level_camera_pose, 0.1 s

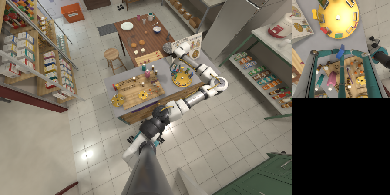R 287 855 634, 1 100 2, -46 2 -89, 12, tips 0 -16 199, 6 8 198, -7 8 197. Base. Head -50 68. Camera 1041, 0 93 37, 100 0 0
R572714408501600502454502411012t500500500i500500500m500500500 B500500500 E500500

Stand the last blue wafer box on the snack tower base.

R585710401501600503443503418000t500512496i494492497m506492497
